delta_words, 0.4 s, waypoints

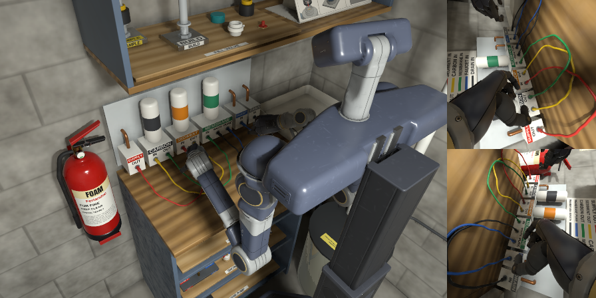R 160 881 1156, -18 68 71, -97 -1 -24, 25, tips 17 19 107, 16 75 108, 7 44 74, -10 41 65, -21 40 59. L -121 880 952, -62 68 40, -54 0 -84, 26, tips 17 -19 106, 17 -75 108, 6 -44 75, -10 -40 66, -21 -39 59. Base. Camera 1040, 1 65 76, 100 -1 0

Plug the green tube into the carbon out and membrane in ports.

R left 1 down 1 away 1 tipaway 0 open 1t501500500i500499500m500500500r500499500l500499501 L left 1 down 1 away 1 tipaway 0 open 1t500500500i499500500m500500500r500500500l500500500 B500500500
